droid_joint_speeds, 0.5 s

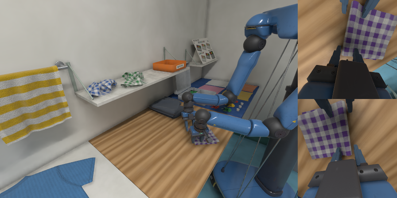R joints -4 11 94 18 -105 -79, 488 -117 804, -5 29 -95, 100 -2 -6, 41. L joints -20 15 87 18 -100 -68, 490 0 804, -6 -29 -95, -100 2 6, 41. Torso joints 661. Base. Camera 801 663 1408, -4 -91 -41, -99 8 -6

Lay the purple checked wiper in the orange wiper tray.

[0.00, 0.00, -0.02, 0.00, 0.02, -0.01, 0.57, 0.00, 0.00, -0.02, 0.00, 0.01, -0.01, 0.57, 0.000, 0.000, 0.000, 0.000]
